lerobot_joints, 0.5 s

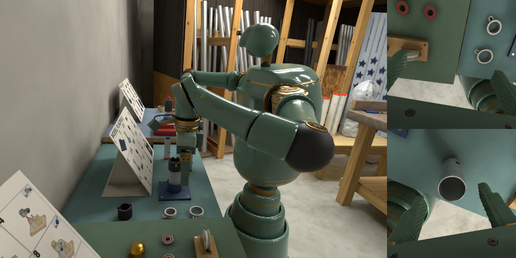R joints 100 30 -105 126 -126 93 26, 357 -91 150, 0 -1 -100, 68 -73 0, 68. L joints 86 75 -68 121 136 -125 89, 401 355 257, -1 0 -100, 0 -100 0, 110. Torso joints 289. Base. Camera 433 919 575, -8 -94 -33, -100 6 7
{"right_j1.pos": 99.8, "right_j2.pos": 29.8, "right_j3.pos": -104.9, "right_j4.pos": 125.9, "right_j5.pos": -126.1, "right_j6.pos": 93.4, "right_j7.pos": 25.8, "right_grip.pos": 62, "left_j1.pos": 86.1, "left_j2.pos": 75.3, "left_j3.pos": -67.6, "left_j4.pos": 121.3, "left_j5.pos": 136.0, "left_j6.pos": -124.6, "left_j7.pos": 89.0, "left_grip.pos": 100, "t1.pos": 289.3, "forward.pos": 0.0, "left.pos": 0.0, "turn_left.pos": 0.0}

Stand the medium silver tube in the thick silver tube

{"right_j1.pos": 93.1, "right_j2.pos": 28.7, "right_j3.pos": -109.5, "right_j4.pos": 122.0, "right_j5.pos": -132.8, "right_j6.pos": 88.7, "right_j7.pos": 27.5, "right_grip.pos": 61, "left_j1.pos": 86.1, "left_j2.pos": 75.3, "left_j3.pos": -67.6, "left_j4.pos": 121.3, "left_j5.pos": 136.1, "left_j6.pos": -124.5, "left_j7.pos": 89.0, "left_grip.pos": 100, "t1.pos": 289.2, "forward.pos": 0.1, "left.pos": -0.1, "turn_left.pos": 0.0}
